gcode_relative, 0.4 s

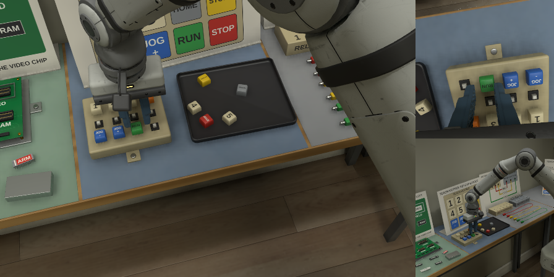R 590 250 60, 0 0 -100, 14 99 0, 23. Camera 89 281 685, 55 -17 -82, -33 -94 -2

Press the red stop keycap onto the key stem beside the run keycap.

G91 G1 X-2.7 Y-29.5 Z5.0 A0.1 B-0.1 C-36.5 S29.9
